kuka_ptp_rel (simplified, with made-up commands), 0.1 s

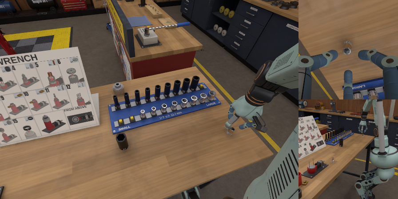R joints 45 2 126 12 44 -95, 239 -247 55, 1 0 -100, 75 67 1, 45, tips 0 -31 147, 26 15 146, -26 15 146. Torso joints 179. Base. Camera 52 185 565, 62 -21 -75, -32 -95 0

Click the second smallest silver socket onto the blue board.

PTP_REL {A1 0.17, A2 -0.10, A3 0.36, A4 0.08, A5 -0.22, A6 -0.27}
GRIP(45.4)
